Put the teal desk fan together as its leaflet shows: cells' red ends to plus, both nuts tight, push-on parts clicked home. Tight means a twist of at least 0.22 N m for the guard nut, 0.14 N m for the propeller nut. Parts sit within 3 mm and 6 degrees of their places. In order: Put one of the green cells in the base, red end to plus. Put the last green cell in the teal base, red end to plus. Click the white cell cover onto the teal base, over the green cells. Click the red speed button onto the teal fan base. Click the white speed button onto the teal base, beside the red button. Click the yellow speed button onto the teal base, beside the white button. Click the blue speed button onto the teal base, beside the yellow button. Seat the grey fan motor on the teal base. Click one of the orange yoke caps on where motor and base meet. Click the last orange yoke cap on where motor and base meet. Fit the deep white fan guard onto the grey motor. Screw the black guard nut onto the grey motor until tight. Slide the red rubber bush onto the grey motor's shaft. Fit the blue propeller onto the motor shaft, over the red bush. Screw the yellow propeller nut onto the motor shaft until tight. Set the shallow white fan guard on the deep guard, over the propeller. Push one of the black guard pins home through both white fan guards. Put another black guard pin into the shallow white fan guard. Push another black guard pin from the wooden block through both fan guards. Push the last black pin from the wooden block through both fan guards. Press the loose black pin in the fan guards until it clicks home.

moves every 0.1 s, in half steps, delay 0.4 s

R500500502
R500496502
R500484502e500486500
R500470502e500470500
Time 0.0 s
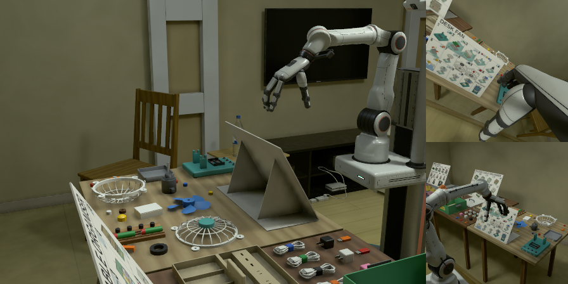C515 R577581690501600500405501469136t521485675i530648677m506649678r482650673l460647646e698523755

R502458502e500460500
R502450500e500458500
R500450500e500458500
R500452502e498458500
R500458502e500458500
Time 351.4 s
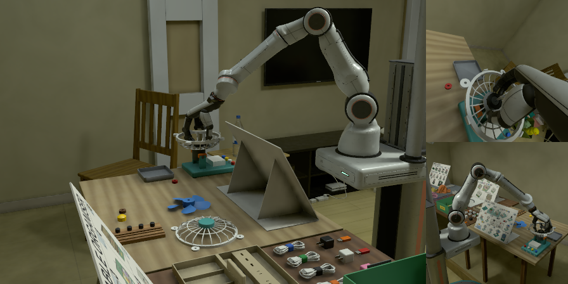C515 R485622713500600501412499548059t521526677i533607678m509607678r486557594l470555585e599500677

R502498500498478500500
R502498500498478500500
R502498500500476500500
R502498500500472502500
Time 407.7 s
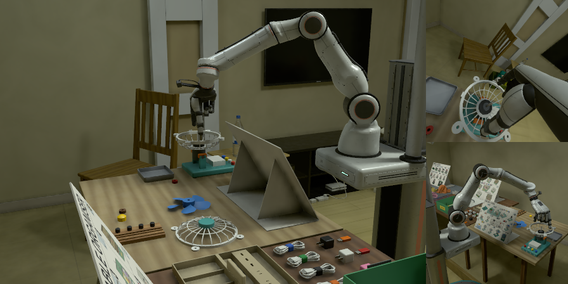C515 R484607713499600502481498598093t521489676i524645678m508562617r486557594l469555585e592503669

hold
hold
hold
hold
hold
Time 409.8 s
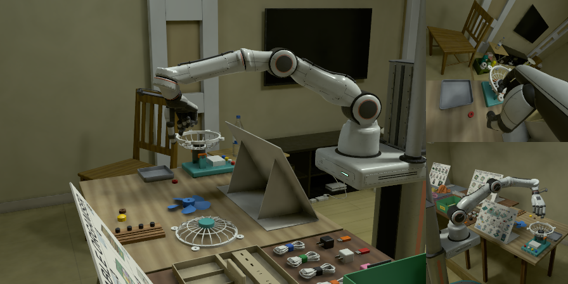C515 R464613679501600505532495595033t522527666i523600658m509562606r486557594l469555585e560540655

R500530500t501503498i500498500
R502510502t500503500
Rt500502500
Rt500502500i500499500
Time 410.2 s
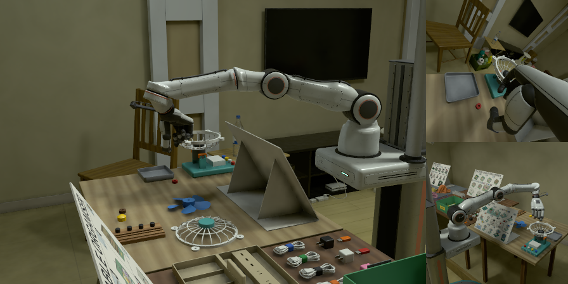C515 R461624675502600505537494593026t523532656i524597656m509562606r486557594l469555585e555553653

Rt501504499i501497499m500500498r500500498l501500498
Rt501502500i500499500m499500500r499500500l501500500
Ri500501500r500500501
Rm500500501r500500501l500500501
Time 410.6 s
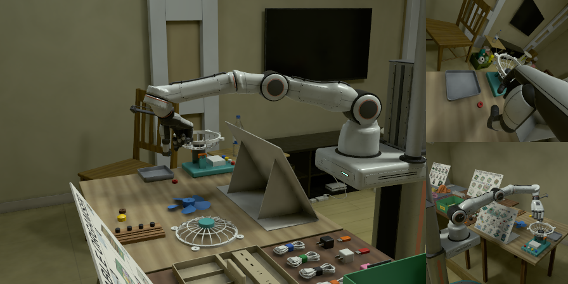C515 R461626675502600505537495593023t523535655i524596656m509562606r486557594l469555585e555555653

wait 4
R504498502
hold
hold
R502500500
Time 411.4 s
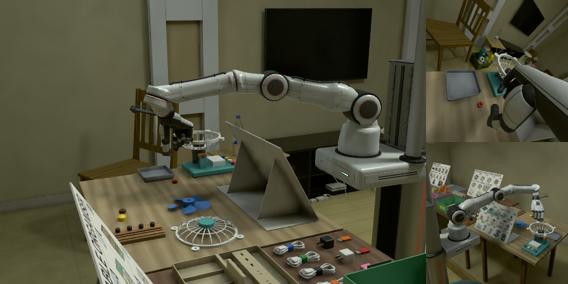C515 R461626675502600504537495593020t524538655i524596656m509562606r486557594l470555585e555555653

R502508500
R502522498
R502544498
R502564498
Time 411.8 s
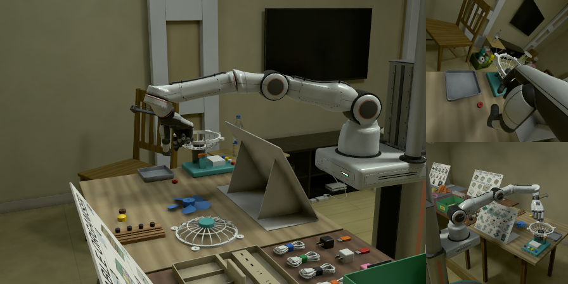C515 R461626675502600504537495593020t524538655i524596656m509562606r486557594l470555585e555554653

R502576500
R502574500
R502554500
R500530500
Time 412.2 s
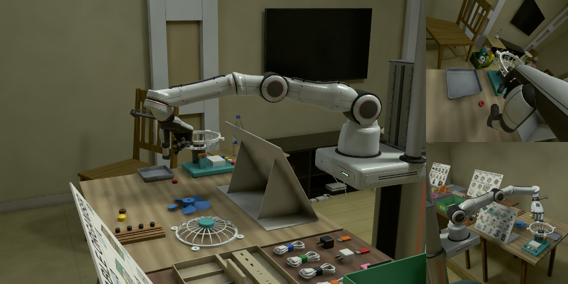C515 R461631675502600505537495593020t524538655i524596656m509562606r486557594l470555585e554557653

R500512500
hold
hold
hold
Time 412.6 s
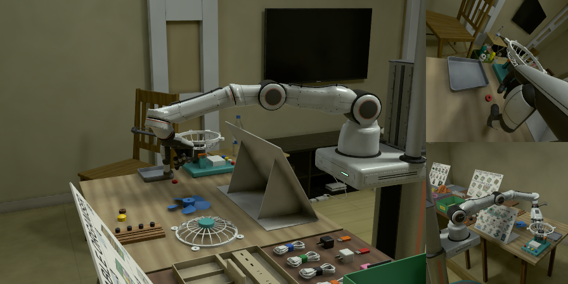C515 R461647675503600505538495593020t524538655i524596656m509562606r486557594l470555585e553564653

R504498500502500500500
hold
R504498500500500500500
hold
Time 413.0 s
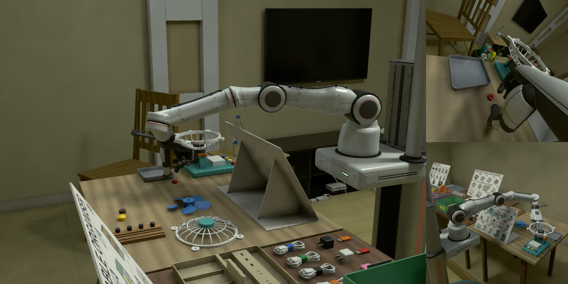C515 R461649675502600504538495593020t524538655i524596656m509562606r486557594l470555585e553565653

R502498502
R503506508
R505514516
R504526526
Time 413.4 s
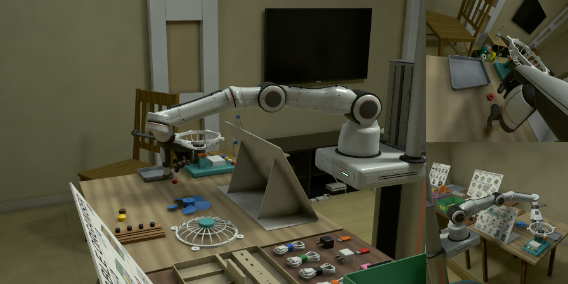C515 R461649675502600505537494593020t524538655i524596656m509562606r486557594l470555585e553565652

R504534530
R504536522
R503530510
R502518502
